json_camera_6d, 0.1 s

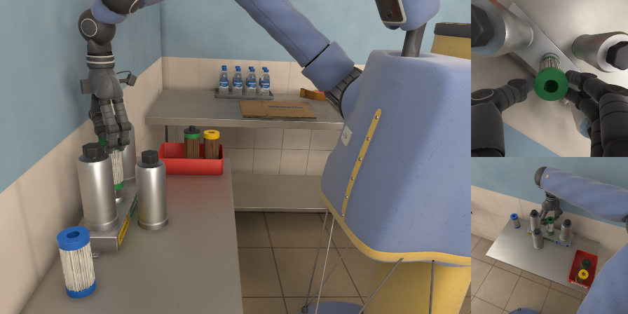R -314 -41 865, -5 92 39, 68 31 -67, 44, tips 0 -33 176, 15 33 178, -15 33 178. Base. Camera 511, 5 -92 -39
{"arm": {"position": [-0.314, -0.041, 0.865], "rotation": [0.734, -0.231, 0.639, 0.678, 0.313, -0.665], "gripper": 0.044, "thumb": [0.000, -0.033, 0.176], "index": [0.015, 0.033, 0.178], "middle": [-0.015, 0.033, 0.178]}, "base": [0.000, 0.000, 0.000]}

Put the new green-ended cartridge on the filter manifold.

{"arm": {"position": [-0.315, -0.039, 0.865], "rotation": [0.734, -0.231, 0.639, 0.678, 0.313, -0.665], "gripper": 0.029, "thumb": [0.000, -0.019, 0.172], "index": [0.015, 0.021, 0.175], "middle": [-0.015, 0.022, 0.175]}, "base": [0.000, 0.000, -0.001]}
